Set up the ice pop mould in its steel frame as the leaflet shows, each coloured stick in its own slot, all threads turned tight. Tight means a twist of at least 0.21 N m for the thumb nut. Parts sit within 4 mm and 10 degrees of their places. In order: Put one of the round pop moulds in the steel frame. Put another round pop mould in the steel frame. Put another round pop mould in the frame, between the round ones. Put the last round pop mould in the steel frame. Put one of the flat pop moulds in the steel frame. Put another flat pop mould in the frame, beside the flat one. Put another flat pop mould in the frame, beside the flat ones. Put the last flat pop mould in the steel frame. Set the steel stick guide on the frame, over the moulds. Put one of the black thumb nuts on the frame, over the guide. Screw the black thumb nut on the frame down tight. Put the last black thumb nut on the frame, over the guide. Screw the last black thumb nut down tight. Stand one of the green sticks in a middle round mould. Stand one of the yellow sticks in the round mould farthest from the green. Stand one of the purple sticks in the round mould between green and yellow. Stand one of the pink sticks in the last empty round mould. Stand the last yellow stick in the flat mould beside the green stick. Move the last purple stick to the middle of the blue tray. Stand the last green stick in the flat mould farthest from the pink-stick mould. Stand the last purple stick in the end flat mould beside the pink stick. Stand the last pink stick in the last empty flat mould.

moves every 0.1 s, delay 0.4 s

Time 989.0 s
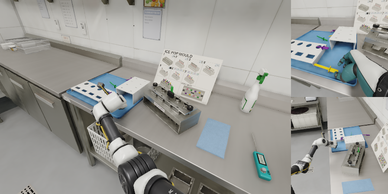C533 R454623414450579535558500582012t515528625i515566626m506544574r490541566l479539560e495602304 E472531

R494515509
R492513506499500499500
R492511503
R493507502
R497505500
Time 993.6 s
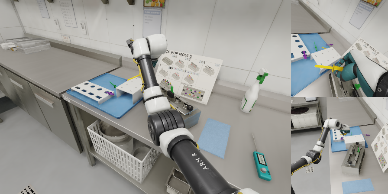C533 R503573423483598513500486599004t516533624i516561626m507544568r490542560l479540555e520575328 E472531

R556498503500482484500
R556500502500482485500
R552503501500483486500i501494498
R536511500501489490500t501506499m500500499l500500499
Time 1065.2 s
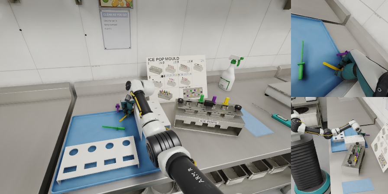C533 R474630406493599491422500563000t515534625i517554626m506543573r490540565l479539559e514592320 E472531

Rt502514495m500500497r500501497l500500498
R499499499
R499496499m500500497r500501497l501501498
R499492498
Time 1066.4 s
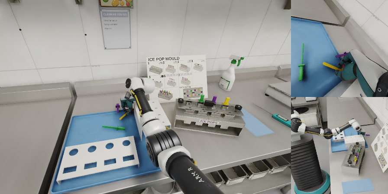C533 R474627406492599491422500563000t514534625i516555626m506545563r490542557l478541552e514592320 E472531

hold
R492496491500502501500
R483494484500504501500
R473495477500507502500m500500501r500500501l501500501
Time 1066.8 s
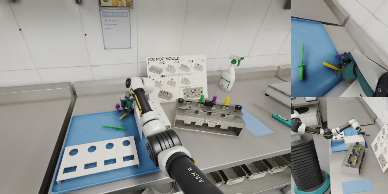C533 R474627406493599491422500563000t515534625i516555626m506544566r490542559l478541553e514592320 E472531

R467495476501509502500t502508498
R462498476500510502500
R459499478500510503500t501509497i501492497r500500499
R463502481500509502500t501508498i501493498m500500499l500500499
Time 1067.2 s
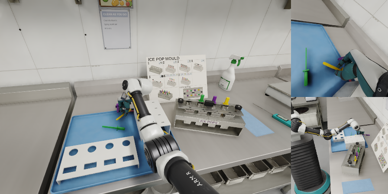C533 R468625401490599491426498567001t515534625i516555626m506545566r490542559l478541553e511598316 E472531

R470505484500507502500t501507498
R483507490501504501500t501506498
R494509495t501505499i501494498m500500501l500500501
R500505499t500502499i500498499m500500501
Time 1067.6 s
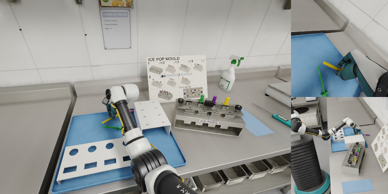C533 R452626392486599493436496577000t515535625i516555626m506545567r490542559l479541553e501603307 E472531

R500501499500500500500t500499500i500502500l501500500
Rt500497500i499504500l500500499
Rt500495500i499505500m500500499
Rt500492499i499510499m500500502r500499503l500499502
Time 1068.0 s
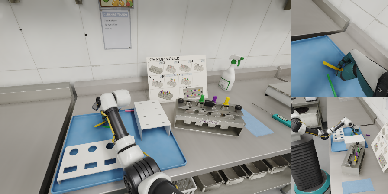C533 R448629390485599494439495579001t515534625i516555626m506545567r490542559l478541554e498605304 E472531

Rt500496500i499508500r500499505l501498503
Rl501498503
Rt500501500i500501500m500500502r500499504l501499503
Rm500500502r500500502l500500502
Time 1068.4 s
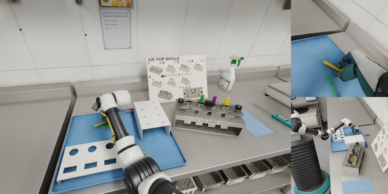C533 R448629390484599494439495579009t515529625i515561626m506545567r490541559l478541553e498605303 E472531

Rm500500502r500500502l500500502
Rm500500502
Rm500500502l500500502
R500497499m500500502
R500490499
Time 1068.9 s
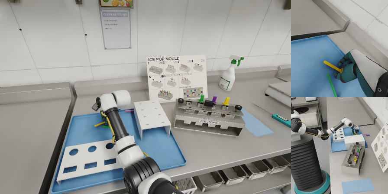C533 R448629390484599494439495579013t515528624i515566625m507544571r490540565l479539558e498605303 E472531

R502482499m500500501
R508473498m500499501
R514468498
R520465499
R522466499m500500501
R519473499
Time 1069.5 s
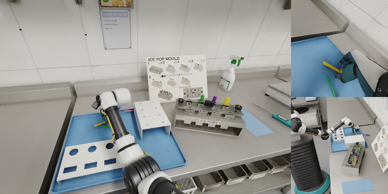C533 R448625390484599494439495579012t515528624i515566625m507544573r490540566l479539560e498604305 E472531

R513480499
R506490499
hold
hold
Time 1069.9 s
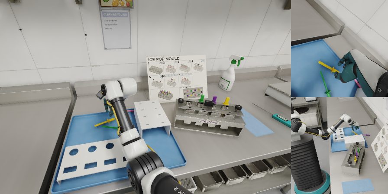C533 R457612390484599495439495579012t515528624i515566625m507543574r490540566l479539560e502602308 E472531

hold
hold
Rt504502500i500504501m499500501
Rt528514497i499523500m499501514r500499507l500500501
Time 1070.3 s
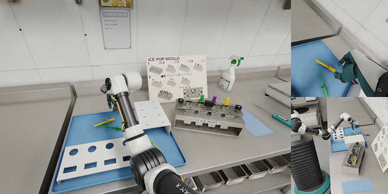C533 R459608390484599494439495579012t515528624i515566625m507543574r490540566l479539560e503602309 E472531

Rt547533485i503551491m497530546r498507532l500500514
Rt545549469i508564477m497583543r493547553l493523540
Rt520556458i511551473m497601513r491592533l481566536
Rt495546463i509525481m501574484r494590502l481577512
Rt491525479i505510491m502529483r500553481l487558485
Rt494507495i502502498m502505495r501516488l497523485
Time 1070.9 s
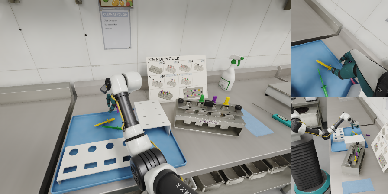C533 R459608390485599494439495579017t554549617i516604623m504556610r490541588l479538569e503602309 E472531

Rt499495506i501493507m500475515r501494504l500506495
Rt492489514i502483515m500420512r503447517l503478513
Rt483484516i502476518m501398472r507406491l512435510
Rt476484512i502481513m501426444r507415451l517421477
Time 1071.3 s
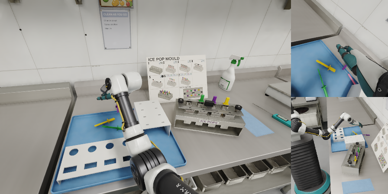C533 R459608390484599494439495579029t561601575i527642598m504647608r482637605l459617591e503602309 E472531

Rt480490505m501473450r506456443l513446453
Rt489493503i500491504l508482461
Rt496497500m500500493l503499485
Rt500498500m500501495r500501494l501501495
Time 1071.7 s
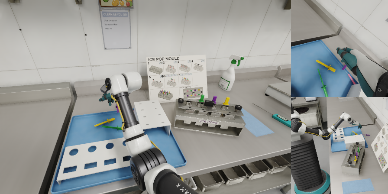C533 R459608390485599494439495579000t548588592i529622616m505550603r486559611l468572603e503602309 E472531

R502500499501502497500l500501496
R507504501503506492500t500499500r500500498l500500498
R511510503506509487500r500500499l500500499
R514513504508512483500
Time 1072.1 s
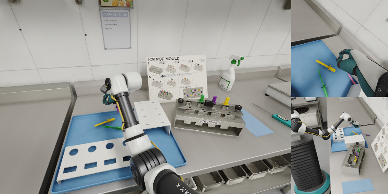C533 R459608390484599494439495579000t533579595i529611621m505540567r490537563l478536558e503602309 E472531

R516515505509513481500
R517515505509514480500
R517516506509514479500
R517516506509514479500
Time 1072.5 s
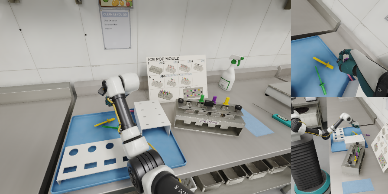C533 R463612392497600501446498584000t533578595i529610621m505540564r490537559l478537555e499603306 E472531

R515514505509512481500
R512511504508510484500
R508507503505507489500
R504503500
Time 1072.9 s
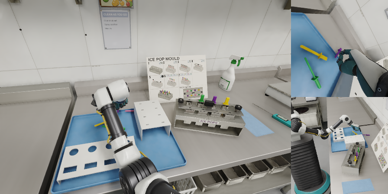C533 R472619395527596510464500593000t533578595i529610621m505540564r490537559l478537555e494605301 E472531

R501499499501500499500
hold
hold
hold
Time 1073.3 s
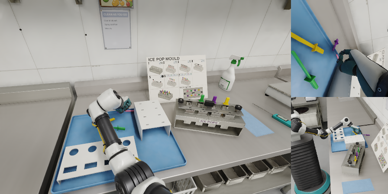C533 R477623397546588513476498597000t533578595i529610621m505540564r490537559l478537555e493605300 E472531

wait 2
R497503501496498498500
R495508502492496497500
R496511503493497497500
R498511503497498499500
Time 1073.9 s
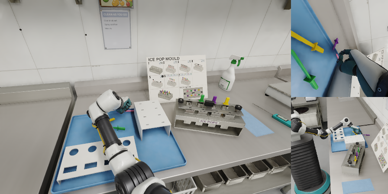C533 R477623397546588514476497597000t533578595i529610621m505540564r490537559l478537555e493605299 E472531

R501506502
R503501501500500500500
R504499500
R504499498
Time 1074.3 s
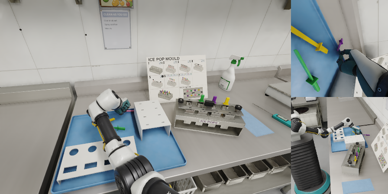C533 R476628399549587508472507596000t533578595i529610621m505540564r490537559l478537555e493602302 E472531

R503499496
R502499494i499499500
R502499493
R502499493
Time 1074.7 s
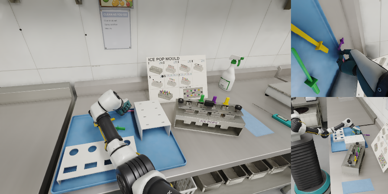C533 R477629400549587508472507596000t533578595i529610621m505540564r490537559l478537555e494602303 E472531

R502498493i500499501
R502498493i501498501
R502498493
R503498493i501499500
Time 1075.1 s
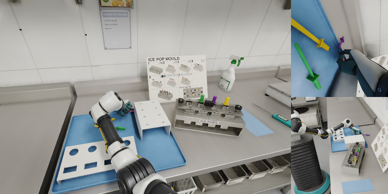C533 R478629398549587508472506596000t533578595i528610621m505540564r490537559l478537555e494605301 E472531

R503499494
R502499494
hold
hold
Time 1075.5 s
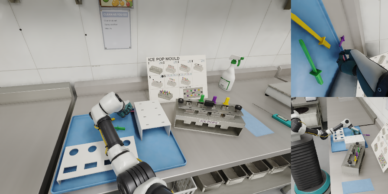C533 R479629395549587508472506596000t533578595i529610621m505540564r490537559l478537555e494607299 E472531

R497497498
R494495498
R495489499i500499501
R498484500
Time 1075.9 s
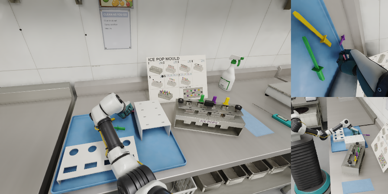C533 R480629394549587509472506596000t533578595i529610621m505540564r490537559l478537555e495608298 E472531

R500482501i500501500
R500483501
R500488500
hold
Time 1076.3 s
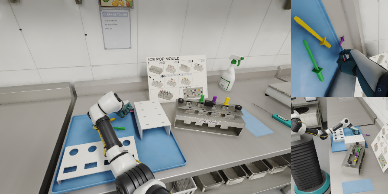C533 R479626394549587508472507596000t533578595i529609622m505540564r490537559l478537555e493606299 E472531

hold
hold
hold
R497503505
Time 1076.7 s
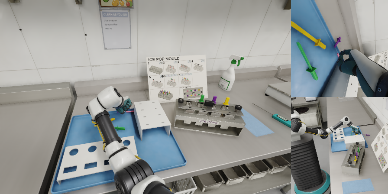C533 R479622395549587508472507596000t533578595i529610622m505540564r490537559l478537555e493604300 E472531

R495509510
R495512511
R497512508
R499509505
R501507502
R503504501
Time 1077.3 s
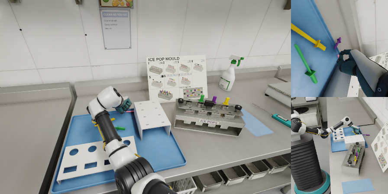C533 R477624398549587508472507596000t533578595i529610622m505540564r490537559l478537555e493602303 E472531

R504501501
R505499500
R505499500
R504499498
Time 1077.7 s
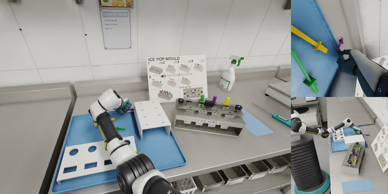C533 R477629400549587508472507596000t533578595i529610622m505540564r490537559l478537555e494602303 E472531

R503499496i499501499
R502499494
R502498494
R501498493i500499500
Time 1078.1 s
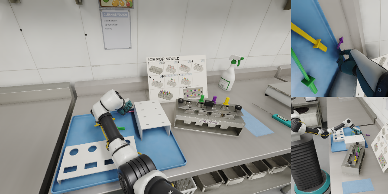C533 R479629401549587509472506596000t533578595i529610622m505540564r490537559l478537555e495603304 E472531

R501498493
R501498494i501499501
R501498494
hold
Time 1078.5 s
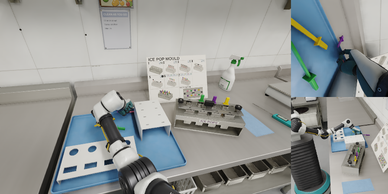C533 R480629399549587508472507596000t533578595i528611621m505540564r490537559l478537555e495605302 E472531

hold
R497497499
R494494498
R495488494i500499500
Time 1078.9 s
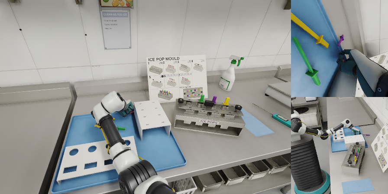C533 R481629397549587508472507596000t533578595i529611621m505540564r490537559l478537555e495606301 E472531

R497484490
R499483489
R500484490
R500489493
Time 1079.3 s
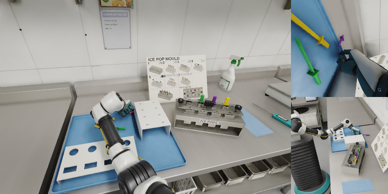C533 R479628396549587508472507596000t533578595i529610622m505540564r490537559l478537555e494605300 E472531

hold
hold
hold
R500498499
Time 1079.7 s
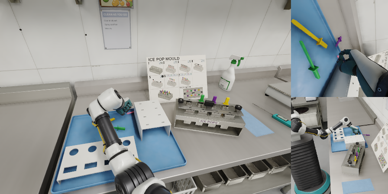C533 R479622393549587508472506596000t533578595i529609621m505540564r490537559l478537555e493606299 E472531

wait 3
Rt500498502i499500500
Rt499484516i496500501m500500501r500500501
Rt494457530i491498502m501501505l501500501
Rt489431528i489496502m501500506r500502505
Rt486429513m501502508r500501504l501501504
